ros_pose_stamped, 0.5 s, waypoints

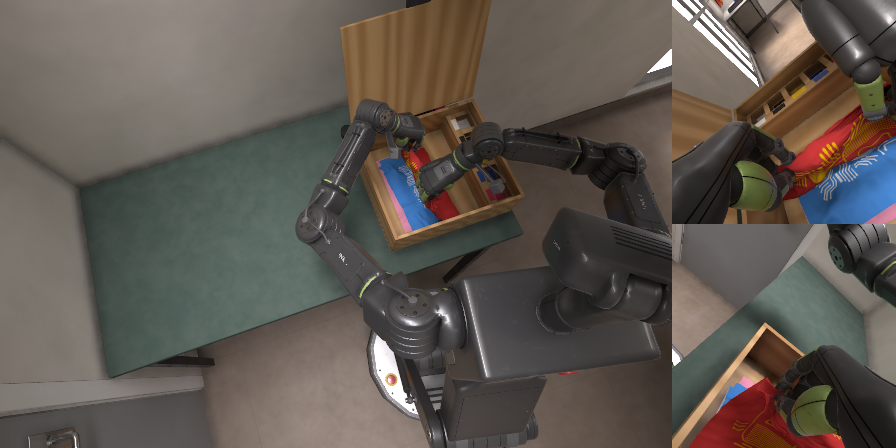R 382 67 154, 1 -1 -100, -24 97 -1, 0, tips 18 51 119, 21 63 124, 5 43 123, -12 51 122, -28 53 109. L 538 105 143, 0 0 -100, -21 98 0, 0, tips 19 -50 120, 29 -56 126, 5 -46 123, -12 -47 122, -27 -49 110. Base. Camera -19 339 1194, 32 -1 -95, -12 -99 -3
right_pose: {position: {x: 0.3825, y: 0.0671, z: 0.1543}, orientation: {x: -0.121, y: 0.993, z: -0.006, w: 0.004}}
right_gripper: {position: 0.0000}
right_thumb: {thumb_x: 0.0180, thumb_y: 0.0507, thumb_z: 0.1193}
right_index: {index_x: 0.0209, index_y: 0.0628, index_z: 0.1241}
right_middle: {middle_x: 0.0048, middle_y: 0.0430, middle_z: 0.1232}
right_ring: {ring_x: -0.0123, ring_y: 0.0509, ring_z: 0.1218}
right_little: {little_x: -0.0280, little_y: 0.0533, little_z: 0.1095}
left_pose: {position: {x: 0.5376, y: 0.1050, z: 0.1427}, orientation: {x: 0.104, y: -0.995, z: 0.001, w: 0.002}}
left_gripper: {position: 0.0000}
left_thumb: {thumb_x: 0.0194, thumb_y: -0.0504, thumb_z: 0.1198}
left_index: {index_x: 0.0285, index_y: -0.0565, index_z: 0.1259}
left_middle: {middle_x: 0.0047, middle_y: -0.0457, middle_z: 0.1229}
left_ring: {ring_x: -0.0124, ring_y: -0.0467, ring_z: 0.1219}
left_little: {little_x: -0.0272, little_y: -0.0493, little_z: 0.1097}
base: {forward: 0.0000, left: 0.0000, turn_left: 0.000}

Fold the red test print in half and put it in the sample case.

right_pose: {position: {x: 0.3728, y: 0.1089, z: 0.1253}, orientation: {x: -0.120, y: 0.993, z: -0.005, w: 0.005}}
right_thumb: {thumb_x: 0.0191, thumb_y: 0.0688, thumb_z: 0.1090}
right_index: {index_x: 0.0202, index_y: 0.0492, index_z: 0.1197}
right_middle: {middle_x: 0.0049, middle_y: 0.0380, middle_z: 0.1200}
right_ring: {ring_x: -0.0123, ring_y: 0.0508, ring_z: 0.1218}
right_little: {little_x: -0.0279, little_y: 0.0537, little_z: 0.1095}
left_pose: {position: {x: 0.5288, y: 0.1468, z: 0.1122}, orientation: {x: 0.103, y: -0.995, z: 0.000, w: 0.003}}
left_gripper: {position: 0.0001}
left_thumb: {thumb_x: 0.0195, thumb_y: -0.0697, thumb_z: 0.1081}
left_index: {index_x: 0.0199, index_y: -0.0374, index_z: 0.1168}
left_middle: {middle_x: 0.0046, middle_y: -0.0415, middle_z: 0.1202}
left_ring: {ring_x: -0.0123, ring_y: -0.0475, ring_z: 0.1219}
left_little: {little_x: -0.0270, little_y: -0.0492, little_z: 0.1097}
base: {forward: -0.0001, left: 0.0001, turn_left: 0.000}
